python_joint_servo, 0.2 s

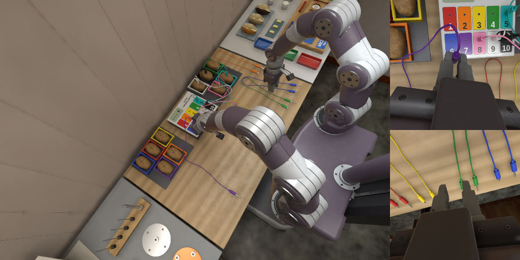R joints 20 18 29 108 -6 36 -7, 330 -300 122, -20 1 -98, -14 -99 2, 26. L joints -13 27 18 103 6 3 -5, 538 75 159, 47 -12 -87, -23 -97 1, 12. Torso joints 774. Base. Camera 247 344 1017, 30 -26 -92, -83 -54 -12
right.servo_j([0.346, 0.307, 0.507, 1.893, -0.102, 0.632, -0.119])
right.gripper.move(0.026)
left.servo_j([-0.232, 0.464, 0.322, 1.799, 0.099, 0.046, -0.094])
left.gripper.move(0.012)
torso.move(0.774)
base.move(0.000, 0.000, 0.000)

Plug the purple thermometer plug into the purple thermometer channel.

right.servo_j([0.362, 0.393, 0.518, 1.863, -0.146, 0.725, -0.108])
left.servo_j([-0.234, 0.471, 0.315, 1.801, 0.085, 0.038, -0.078])
left.gripper.move(0.000)
